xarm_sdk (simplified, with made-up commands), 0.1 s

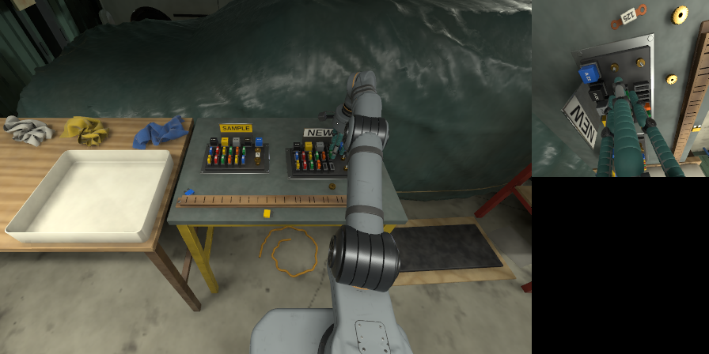R 751 -106 73, 9 4 -100, -85 -51 -10, 34. Base. Head 0 49. Camera 19 169 755, 66 0 -75, 0 -100 0
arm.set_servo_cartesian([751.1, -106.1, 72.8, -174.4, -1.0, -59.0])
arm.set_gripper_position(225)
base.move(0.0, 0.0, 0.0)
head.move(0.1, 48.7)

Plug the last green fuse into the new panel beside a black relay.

arm.set_servo_cartesian([751.2, -106.1, 71.9, -174.4, -1.0, -59.0])
arm.set_gripper_position(169)
